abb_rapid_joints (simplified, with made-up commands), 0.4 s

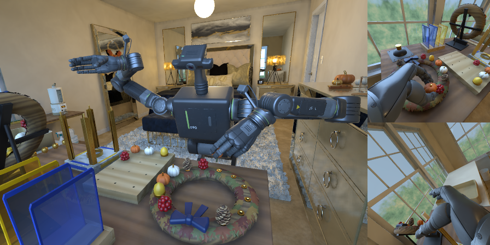R joints 41 114 32 135 60 -92 151, 430 -381 397, 98 2 -18, 5 -99 15, 96, tips 15 -12 123, 21 106 124, 4 106 125, -13 107 122, -28 104 102. L joints 128 75 -94 129 103 -46 54, 459 146 108, -15 -62 -77, -97 24 -1, 24, tips 15 -25 124, 23 -63 126, 6 -65 125, -10 -43 56, -22 -42 51. Torso joints 92. Base. Camera 992 247 357, -89 -36 -27, -36 93 -4
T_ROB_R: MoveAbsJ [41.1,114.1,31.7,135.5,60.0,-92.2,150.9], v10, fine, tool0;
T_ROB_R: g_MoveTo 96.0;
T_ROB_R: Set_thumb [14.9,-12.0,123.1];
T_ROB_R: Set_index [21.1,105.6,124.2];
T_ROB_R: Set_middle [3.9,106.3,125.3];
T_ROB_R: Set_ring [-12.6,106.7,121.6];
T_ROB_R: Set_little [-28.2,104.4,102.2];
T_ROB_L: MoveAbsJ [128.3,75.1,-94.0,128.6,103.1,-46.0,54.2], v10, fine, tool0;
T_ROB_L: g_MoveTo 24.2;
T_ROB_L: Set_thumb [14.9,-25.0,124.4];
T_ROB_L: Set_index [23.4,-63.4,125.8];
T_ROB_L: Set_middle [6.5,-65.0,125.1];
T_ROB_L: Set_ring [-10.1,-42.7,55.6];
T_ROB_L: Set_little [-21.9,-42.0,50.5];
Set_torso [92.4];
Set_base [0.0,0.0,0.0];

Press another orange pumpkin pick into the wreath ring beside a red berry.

T_ROB_R: MoveAbsJ [41.0,114.1,31.7,135.4,60.0,-92.2,151.0], v10, fine, tool0;
T_ROB_L: MoveAbsJ [125.5,77.6,-95.0,129.5,102.3,-44.4,51.2], v80, fine, tool0;
T_ROB_L: g_MoveTo 9.5;
T_ROB_L: Set_thumb [15.4,-35.5,122.3];
T_ROB_L: Set_index [22.7,-57.7,124.3];
T_ROB_L: Set_middle [6.2,-60.4,123.5];
T_ROB_L: Set_ring [-10.5,-42.2,56.2];
T_ROB_L: Set_little [-21.5,-42.0,50.4];
